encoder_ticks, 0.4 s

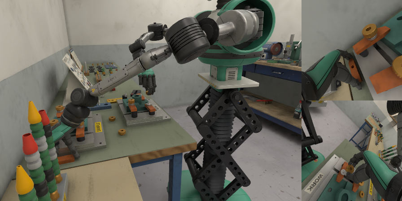R joints 92 29 -103 103 114 -50 -48, 355 56 133, 0 0 -100, -34 94 0, 23, tips 15 28 124, 24 66 125, 6 67 125, -10 43 56, -22 42 51. L joints 86 38 -122 49 81 -29 46, 661 383 15, 0 0 -100, -96 -27 0, 94, tips 15 8 124, 24 -101 125, 6 -101 125, -10 -40 66, -22 -39 59. Torso joints 344. Base. Camera 389 890 381, -5 -94 -33, -100 5 -1
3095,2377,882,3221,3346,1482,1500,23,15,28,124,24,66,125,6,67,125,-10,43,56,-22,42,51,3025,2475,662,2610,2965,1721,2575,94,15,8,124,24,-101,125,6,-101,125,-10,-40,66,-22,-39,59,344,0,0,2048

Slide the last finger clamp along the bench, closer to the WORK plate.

3096,2377,882,3221,3346,1482,1501,8,16,38,122,23,61,124,6,63,124,-11,43,56,-21,41,51,3037,2493,650,2651,2930,1721,2618,76,15,-2,126,24,-95,127,6,-96,126,-10,-40,62,-20,-39,56,344,0,0,2048
